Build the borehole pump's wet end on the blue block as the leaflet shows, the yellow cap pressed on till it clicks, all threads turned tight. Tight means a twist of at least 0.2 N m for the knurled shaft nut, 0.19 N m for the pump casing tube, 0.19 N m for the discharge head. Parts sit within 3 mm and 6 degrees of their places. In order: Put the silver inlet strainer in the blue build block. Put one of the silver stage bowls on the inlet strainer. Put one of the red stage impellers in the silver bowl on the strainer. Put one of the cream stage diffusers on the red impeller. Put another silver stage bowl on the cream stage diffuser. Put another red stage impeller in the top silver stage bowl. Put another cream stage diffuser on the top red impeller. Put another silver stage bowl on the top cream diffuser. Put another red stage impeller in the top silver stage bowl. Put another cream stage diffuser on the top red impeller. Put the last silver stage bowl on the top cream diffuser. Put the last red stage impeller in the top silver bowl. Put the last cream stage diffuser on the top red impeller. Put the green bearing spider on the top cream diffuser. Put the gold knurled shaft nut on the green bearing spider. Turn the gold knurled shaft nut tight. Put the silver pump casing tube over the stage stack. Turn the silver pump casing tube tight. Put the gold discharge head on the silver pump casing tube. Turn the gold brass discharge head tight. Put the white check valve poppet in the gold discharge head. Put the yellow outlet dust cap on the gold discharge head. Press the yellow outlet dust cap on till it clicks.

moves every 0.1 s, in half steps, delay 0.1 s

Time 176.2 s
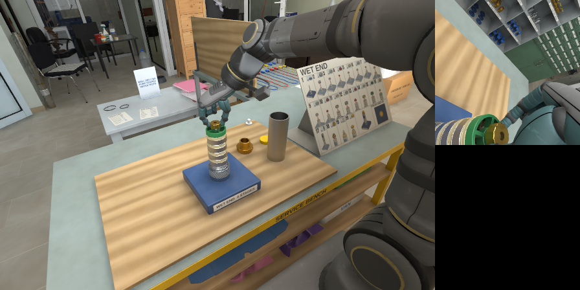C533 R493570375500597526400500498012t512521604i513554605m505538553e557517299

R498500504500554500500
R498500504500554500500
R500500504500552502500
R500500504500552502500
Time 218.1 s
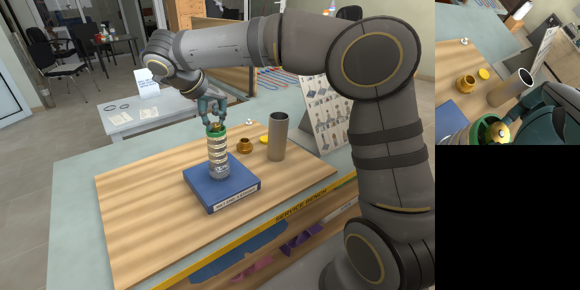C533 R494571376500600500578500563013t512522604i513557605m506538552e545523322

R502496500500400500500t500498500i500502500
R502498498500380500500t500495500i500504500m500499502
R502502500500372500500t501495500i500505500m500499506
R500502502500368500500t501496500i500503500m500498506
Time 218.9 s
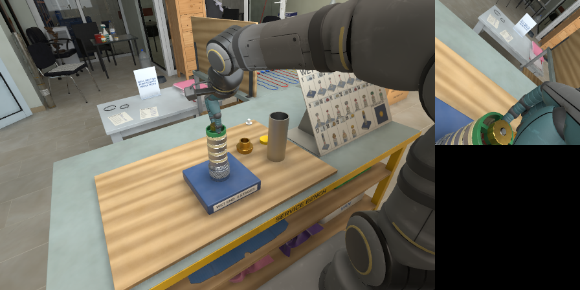C533 R494571375501600498464502593021t512516604i512563605m506536561e552517291

R500498504502366502500
R498498504502366502500
R498498504502366502500
R498498504500366502500
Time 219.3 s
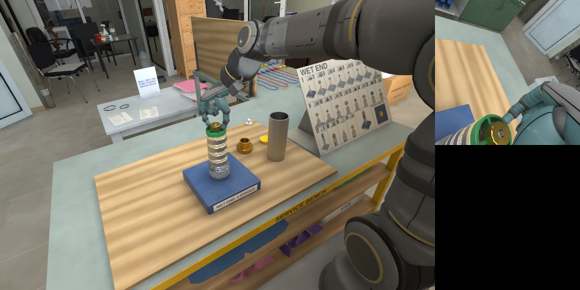C533 R494570375501600499411502545021t513516604i513563605m506537562e555517297

R498498502500364502500
R500500502500366502500
R502500502500366502500
R502502502498366502500
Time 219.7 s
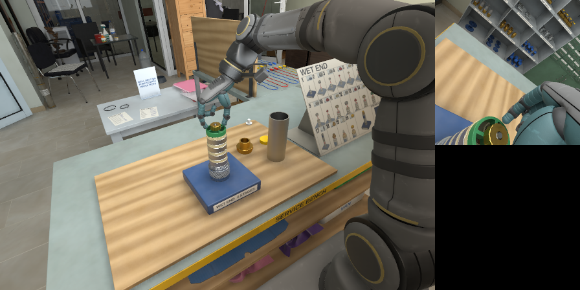C533 R494570376501600500404501472021t513516604i513563605m506537562e552519313

R502500502498374502500
R502502502498408502500
hold
R502500500500480500500
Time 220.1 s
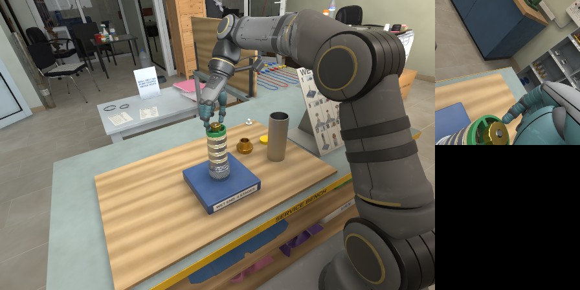C533 R494570376500600500436500423021t513516604i513563605m506537562e547527330

hold
hold
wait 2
R500500500500502500500t500502500i500497500
R500500500500504500500t500504500i500495500
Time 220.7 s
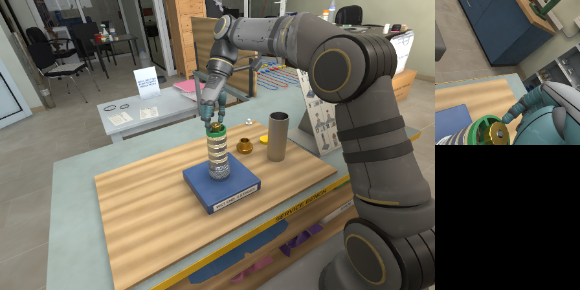C533 R494570376500600500443500418021t513516604i513563605m506537562e546528332

R502500500500508500500t500504500i500495500
R502502500500512500500t500504500i500495500
R502502500500524500500t500503500i500495500
R500502500500542500500t500503500i500497500
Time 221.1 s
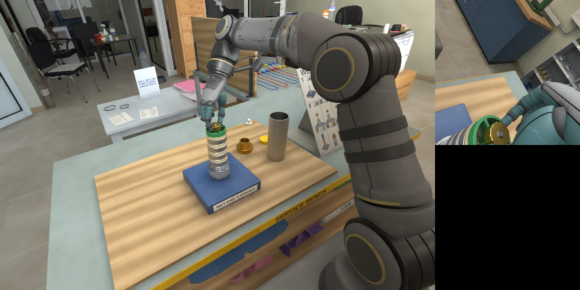C533 R494571376500600500441500420015t513520604i513558605m506537562e546528331

R500500500500570500500t501504500i501494499
R500500502500598500500t502515496i503484495m500500498
R502498500500618500500t503526491i505474489m500500497
R502498502500626500500t503529488i504473487
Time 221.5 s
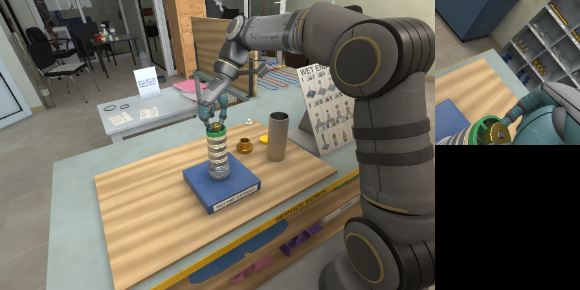C533 R494571376501600500414501450011t512522604i514554605m506537561e549523324

R502498502500628502500t505530488i505472487m500500497
R502498502500630502500
R502498502500630502500t508529488m500500497
R502498502500630500500t510529488
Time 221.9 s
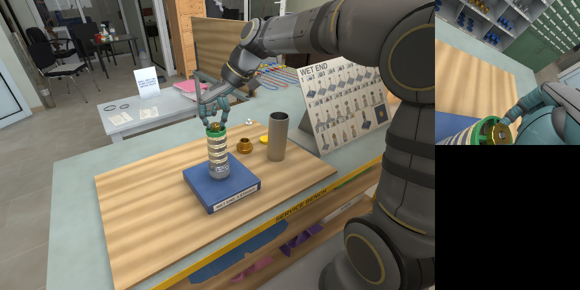C533 R494571375501600500402501519009t507523604i514554605m506537558e554518306

R502498502502630500500
R504498504502628500500t512528488m500500498
R504496504504614500500e484504457
R504496504502598500500t515528488m500500498
